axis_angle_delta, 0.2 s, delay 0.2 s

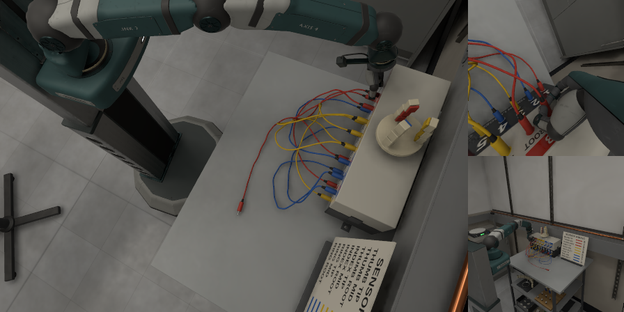R 763 180 131, 29 -53 -79, 4 84 -55, 0, tips 22 37 105, 19 58 107, 7 45 62. Base. Camera 642 -305 945, -22 25 -94, 94 33 -13

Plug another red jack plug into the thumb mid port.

position: -0.2 0.1 0.1; thumb: 0.0 0.2 -0.1; index: 0.0 -0.2 -0.1; middle: 0.0 0.0 0.0
base: 0.0 0.0 0.0
